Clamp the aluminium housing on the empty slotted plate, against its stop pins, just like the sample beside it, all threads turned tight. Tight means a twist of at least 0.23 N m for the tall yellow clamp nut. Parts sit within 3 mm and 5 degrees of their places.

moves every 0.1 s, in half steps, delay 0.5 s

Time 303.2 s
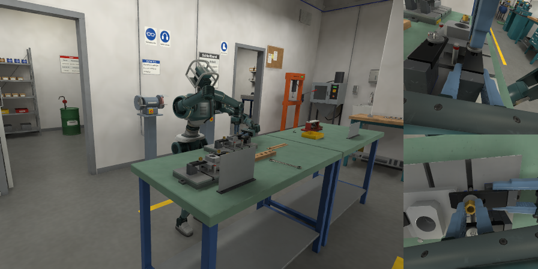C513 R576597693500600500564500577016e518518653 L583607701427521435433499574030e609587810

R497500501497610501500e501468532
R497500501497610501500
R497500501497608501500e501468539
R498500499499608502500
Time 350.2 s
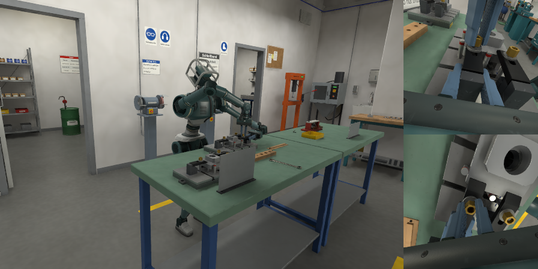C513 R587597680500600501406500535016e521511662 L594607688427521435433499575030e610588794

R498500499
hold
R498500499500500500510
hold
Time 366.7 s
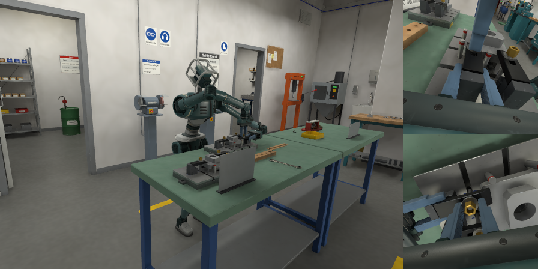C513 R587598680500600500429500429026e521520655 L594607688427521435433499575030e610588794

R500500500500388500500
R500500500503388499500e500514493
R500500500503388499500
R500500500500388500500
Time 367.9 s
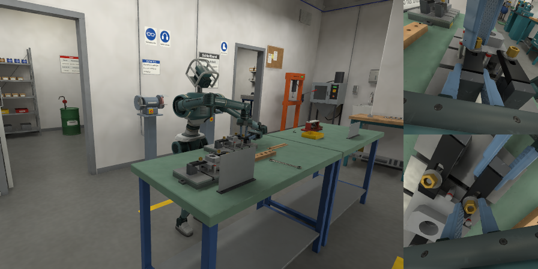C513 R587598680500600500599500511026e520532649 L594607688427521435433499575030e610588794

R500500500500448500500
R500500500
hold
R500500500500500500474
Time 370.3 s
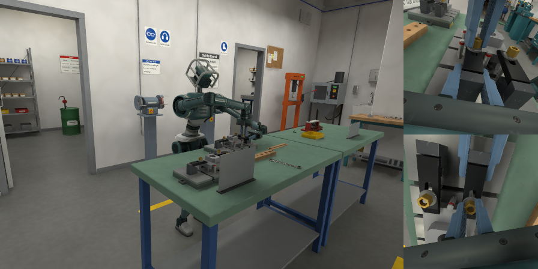C513 R588598680500600501585500447016e520529650 L594607688427521435433499575030e610588794

R498500499499614502500
R498500499499614502500
R498500499499614502500
R498500499498614503500
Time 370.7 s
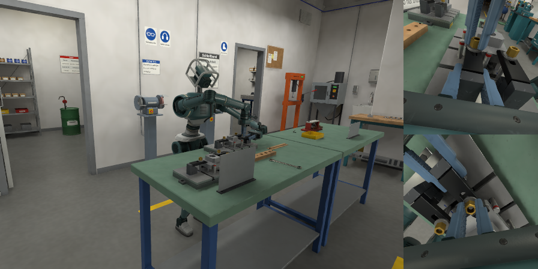C513 R588598680501600501517501401016e520525651 L594607688427521435433499575030e610588794

R498500499498614503500e505472525
R498500499498616503500
R498500499497616501500
R498500499497612501500
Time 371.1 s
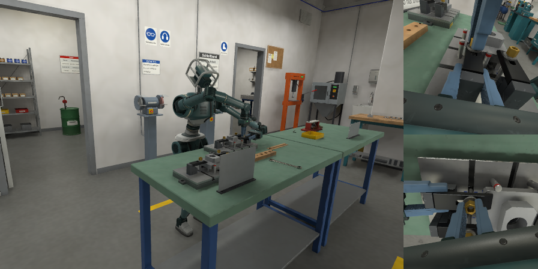C513 R587598680500600501438501421016e520521654 L594607688427521435433499575030e610588794

R498500499499604502500
R501500498498586503500
R501500498499552502500
hold
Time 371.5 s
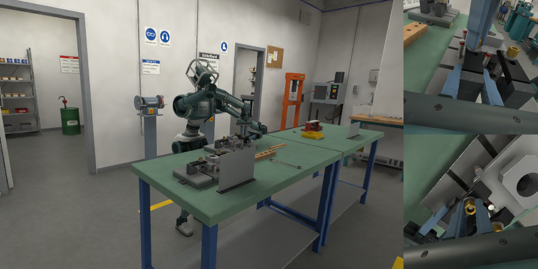C513 R587598680500600501400500494016e521515658 L594607688427521435433499575030e610588794

hold
hold
R498500499497500501510
hold
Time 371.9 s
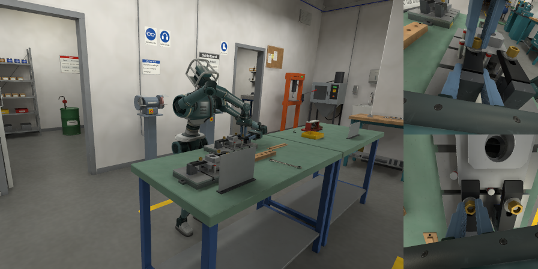C513 R587598680500600501422500563016e522511663 L594607688427521435433499575030e610588794

hold
R500500500500500500500
R502500501500494500500
R502500501500482500500
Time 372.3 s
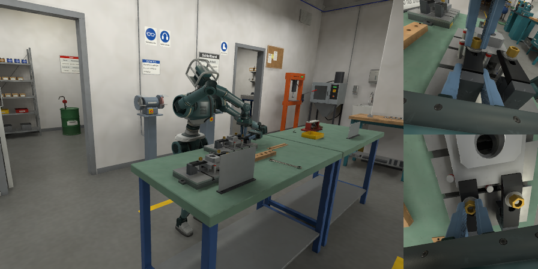C513 R587598680500600501428499569016e522511663 L594607688427521435433499575030e610588794

R500500500500462500500
R500498500502438501500
R499500502502416501500
R500500500501400498500
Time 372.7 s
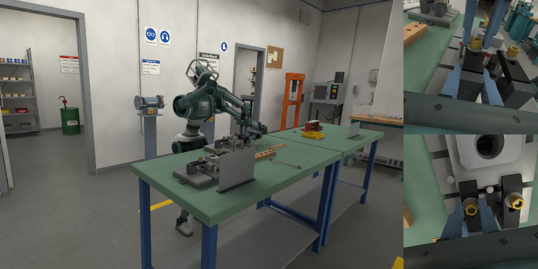C513 R587598680500600500428500569026e522510664 L594607688427521435433499575030e610588794

R500500500501390498500
R500500500501388498500
R500500500500388500500
R500500500500388500500e499518487
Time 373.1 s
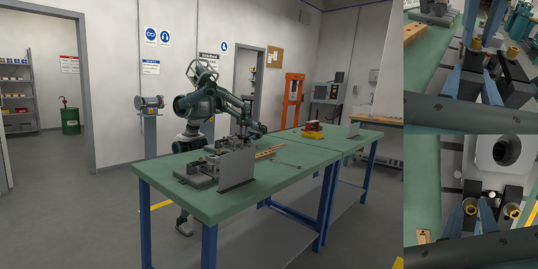C513 R587598680499600500408499540026e522512662 L594607688427521435433499575030e610588794

R500500500502388501500
R500500500503388499500
R500500500501388498500
R500500500501386498500
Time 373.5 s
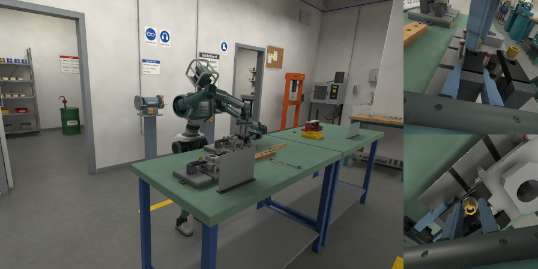C513 R587598680500600500407500463026e521517657 L594607688427521435433499575030e610588794

R502500501500388500500
R500500500500388500500e502516494
R500500500503388499500
R500500500503388499500
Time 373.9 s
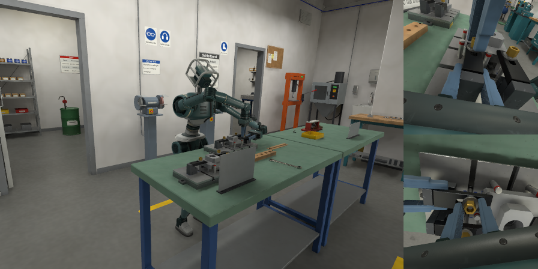C513 R587598680500600500463500407026e521522654 L594607688427521435433499575030e610588794

R500502500500388500500
R500500500500388500500e501512496
R500500500501386498500
R500500500501386498500
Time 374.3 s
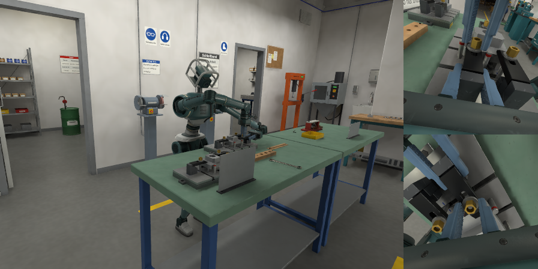C513 R587598680500600500534500406026e520526651 L594607688427521435433499575030e610588794

R499502502500388500500
R502500501502388501500
R500498500502388501500e501510498
R500500500500388500500
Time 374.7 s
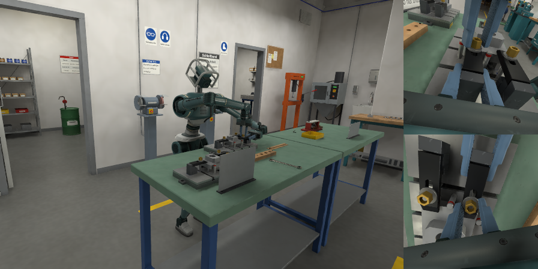C513 R587598680500600500595500470026e520530650 L594607688427521435433499575030e610588794

R500500500501394498500
R500500500501406498500
R500500500500432500500
R500500500500466500500
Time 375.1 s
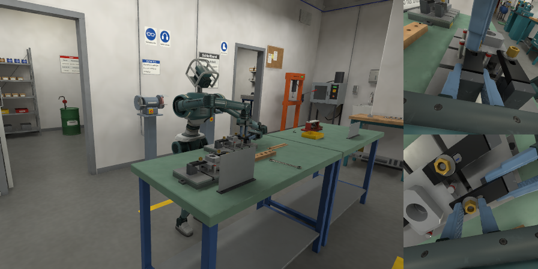C513 R587598680499600500587500550026e520533648 L594607688427521435433499575030e610588794

hold
hold
R500500500500500500474
hold
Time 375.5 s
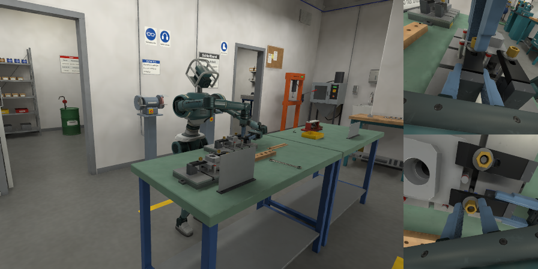C513 R587598680500600500532500595026e520536648 L594607688427521435433499575030e610588794

hold
hold
hold
hold
hold
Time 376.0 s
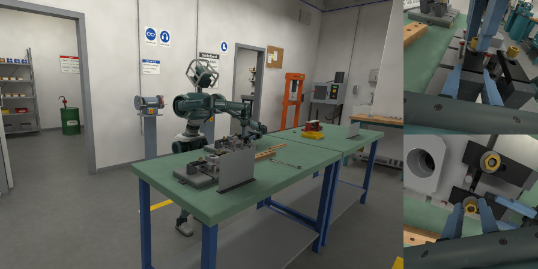C513 R587598680500600500523500597024e520536647 L594607688427521435433499575030e610588794

hold
R500500500500516500500
R500500500500534500500
R500500500499552502500e501486506
R500500500499564502500
R500500500500570500500
R500500500500572500500
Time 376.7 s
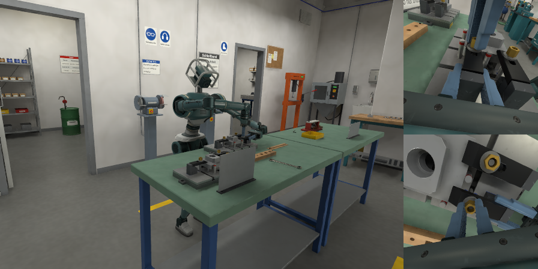C513 R587598680500600500523500597016e520536647 L594607688427521435433499575030e610588794

R500500500500572500500
R500500500499570502500
R500500500497570501500
R500500500498570499500
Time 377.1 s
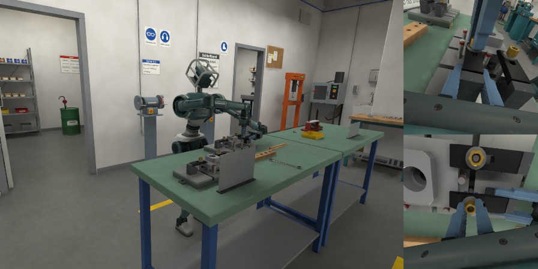C513 R587598680500600500550500587016e520534648 L594607688427521435433499575030e610588794

R500500500500572500500
R500500500500572500500
R500500500499572502500
R500500500500570500500e501484506
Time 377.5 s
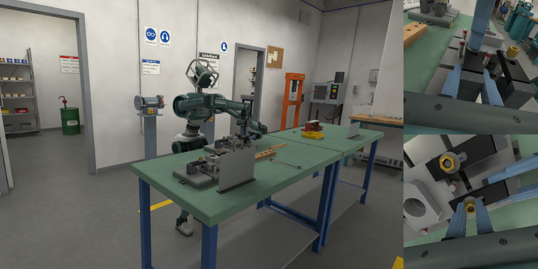C513 R587598680500600501589500545016e520533649 L594607688427521435433499575030e610588794

R498500499500570500500
R498500499497570501500
R500500500499572502500
R500500500499572502500
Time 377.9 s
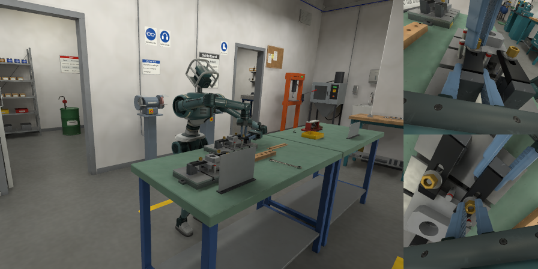C513 R587598680500600500600500494016e520532649 L594607688427521435433499575030e610588794

R498500499499570502500
R498500499497570501500
R498500499499572502500
R498500499499572502500
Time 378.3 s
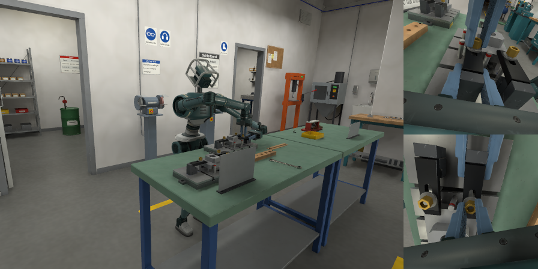C513 R587598680500600500584500446016e520529650 L594607688427521435433499575030e610588794

R498500499499572502500
R498500499499570502500
R499500497499570502500e502482511
R499500497499572502500
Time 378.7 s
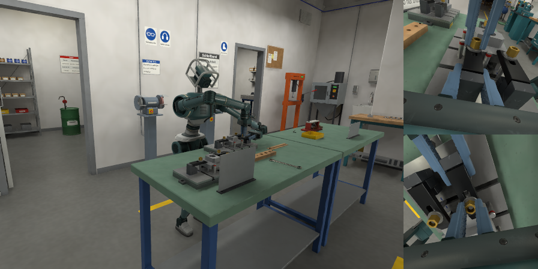C513 R587598680500600500551500414016e520527651 L594607688427521435433499575030e610588794

R499500497499572502500
R499500497499572502500
R499500497501572503500
R499500497501568503500
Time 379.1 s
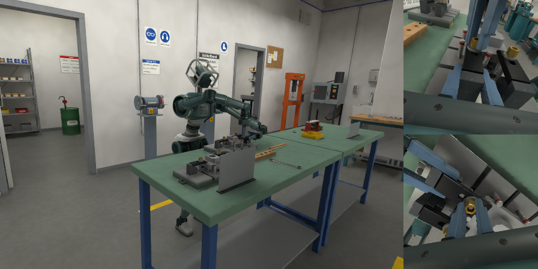C513 R587598681500600500502500400016e520525652 L594607688427521435433499575030e610588794

R499500497499552502500
R499500497499536502500
R500500500500500500500
hold
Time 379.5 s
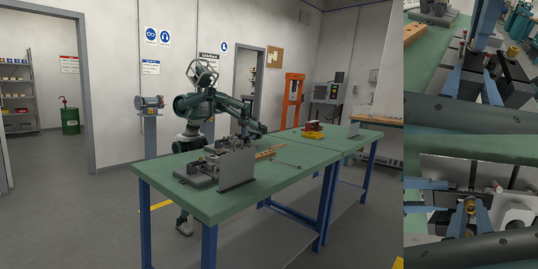C513 R587598681501600500452500412016e520521654 L594607688427521435433499575030e610588794

hold
hold
hold
R500500500500502500500
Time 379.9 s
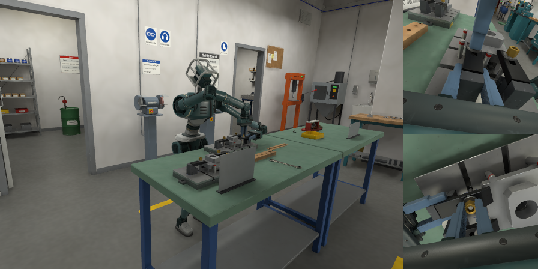C513 R587598681501600501419501442016e521519655 L594607688427521435433499575030e610588794

R500500500500518500500
R500500500500538500500
R500500500500548500500
R500500500500550500500
R500500500500550500500
R500500500499550502500
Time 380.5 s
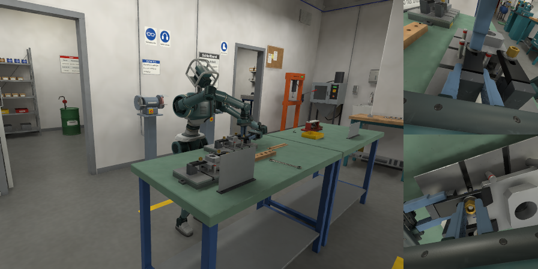C513 R587598681501600501421501438016e521520655 L594607688427521435433499575030e610588794

R500500500499550502500
R500500500499548502500
R500500500502538501500
R500500500502526501500
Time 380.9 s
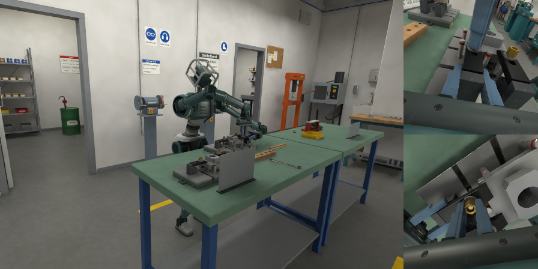C513 R587598681501600501408501461016e521518656 L594607688427521435433499575030e610588794

R500500500500514500500
hold
hold
R500500500499518502500
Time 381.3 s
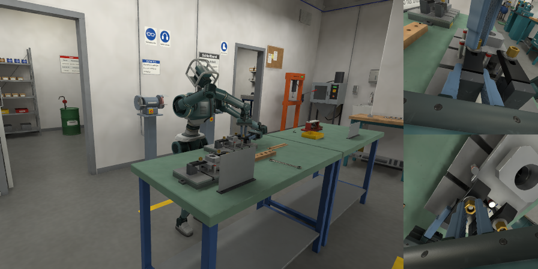C513 R587598681501600500400501495016e521516657 L594607688427521435433499575030e610588794

R500500500499534502500
R500500500502542501500
R500500500502540501500
R498500499500532500500
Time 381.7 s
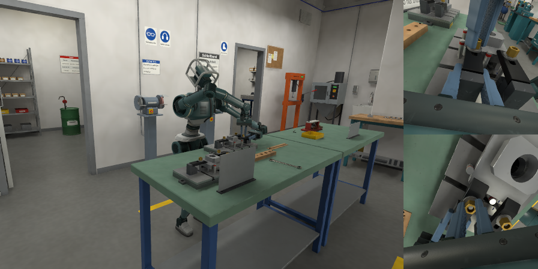C513 R587598681501600501401501510016e521515658 L594607688427521435433499575030e610588794

R498500499499524502500
R500500500501514503500
hold
R500500500500504500500
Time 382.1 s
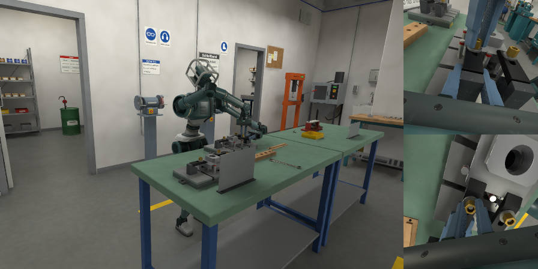C513 R588598681501600500404501528016e521514659 L594607688427521435433499575030e610588794

hold
hold
R500500500500502500512 L500500500500500500516
hold
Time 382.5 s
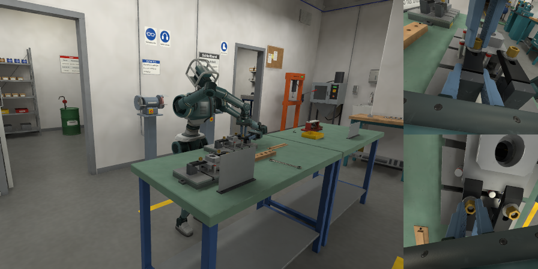C513 R587598681501600500410501543016e521513660 L594607688427521435433499575030e610588794

hold
hold
hold
hold
hold
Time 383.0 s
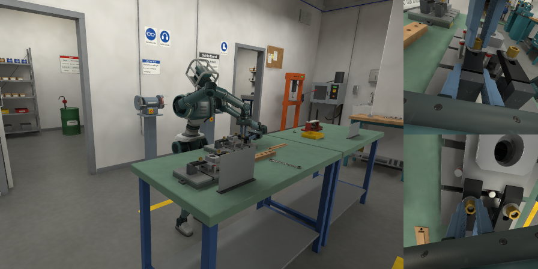C513 R587598681501600500410501544016e521513660 L594607688427521435433499575035e610588794

hold
hold
hold
R498472499 L500474500
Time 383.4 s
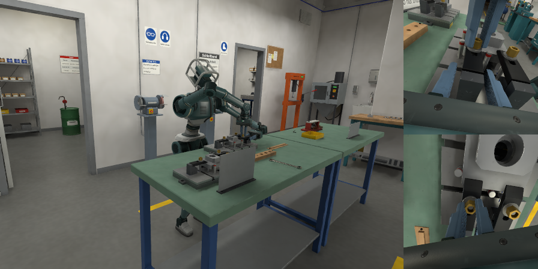C513 R587598681501600500410501544016e521513660 L594607688427521435433499575046e610588794

R493444496 L501446503501500498500
R468422486 L502422518504500493500
R439418477501500503532 L504418538510500488500
R410428465e410440469 L507436562517500482500
R392446457e394448464 L510464579523500477500
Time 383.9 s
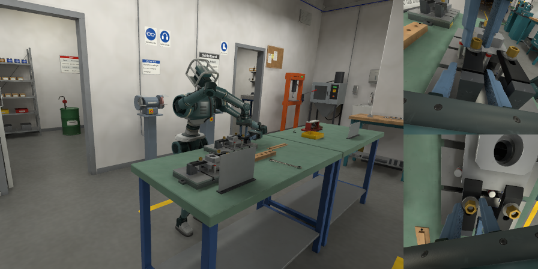C513 R587598681501600500411501545028e521513660 L594607688427521435433499575046e610588794

R387454454e385462460 L513480590525500473500
R390458456499500502500 L514482591525500473500
R410468465 L514484591526500474500
R435478474 L513484593528500473500
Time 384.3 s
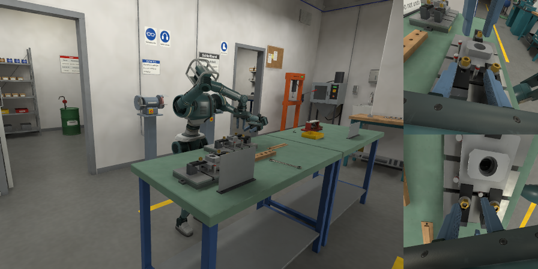C513 R579582677500600500411500545038e512505657 L595591693429529436433500575046e613580799

R467488485 L515482594526502472500
L518480593525502473500
L516482592525500473500
L515482586524500475500
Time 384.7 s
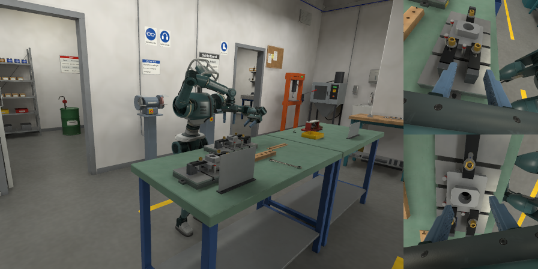C513 R555572668501600500411501545060e488496650 L599586712437553443433500574046e614567814

L512484570520500480500
L510488550514500485500
L507496526
L502500508504502498500
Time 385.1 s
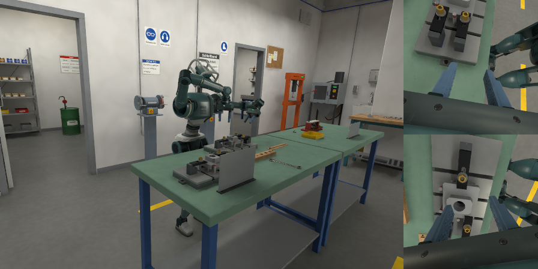C513 R549570666500600500411500545060e479495648 L602582732450574455433500574046e611557826

hold
hold
hold
hold
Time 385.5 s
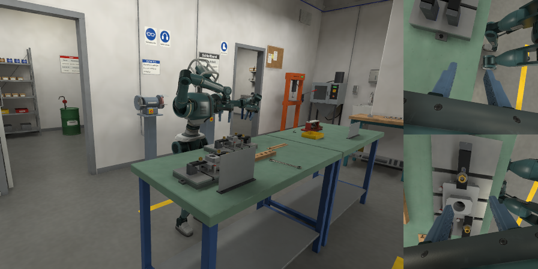C513 R549570666500600500411500545060e479495648 L605579745462585465433500574046e606552834

hold
hold
hold
hold
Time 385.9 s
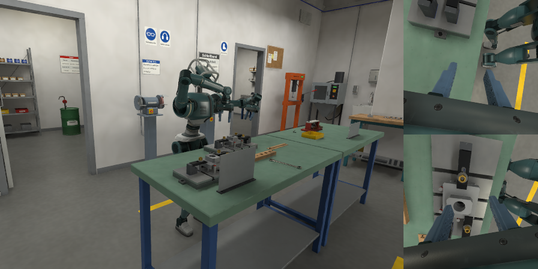C513 R549570666500600500411500545060e479495648 L605579746462586466433499574046e606552834

hold
hold
hold
hold
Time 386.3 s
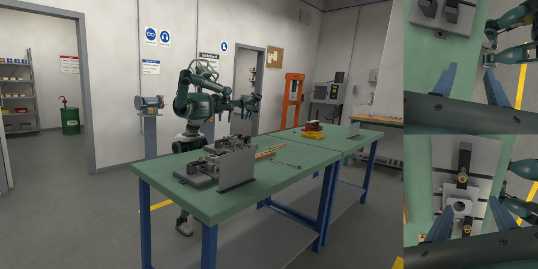C513 R549570666500600500411500545060e479495648 L605579745461586466433499574046e606552834

hold
hold
hold
hold
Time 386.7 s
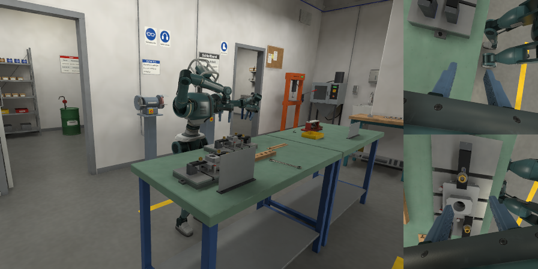C513 R549570666500600500411500545060e479495648 L605579745461586466433499574046e606552834

done
